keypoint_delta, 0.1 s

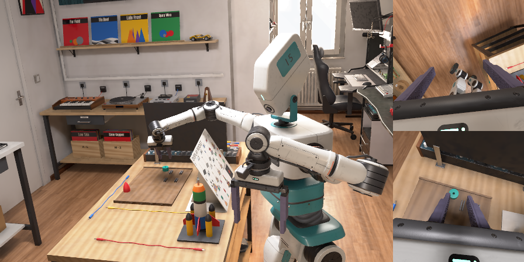R -227 778 1981, 7 82 56, 100 -1 -10, 44. L 142 607 971, 0 100 1, -88 0 48, 128. Base. Camera 890, -2 31 95, 100 7 0

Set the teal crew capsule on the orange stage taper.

R489524534507497504506498497 L500500500
